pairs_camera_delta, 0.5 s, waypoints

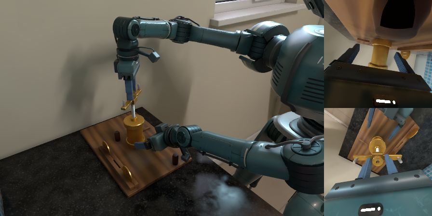R -102 -50 765, 0 86 51, -8 51 -85, 38. L -46 109 826, -60 13 79, -71 36 -61, 100. Base. Camera 586, -1 -85 -52

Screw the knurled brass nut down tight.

R: position x=+0 y=+0 z=+0 rotation rx=+0.0 ry=-42.4 rz=-25.5 grip=-38 | L: position x=-5 y=+2 z=-5 rotation rx=+1.3 ry=-0.6 rz=-0.4 | base forward=+0 left=+0 turn_left=+0.0
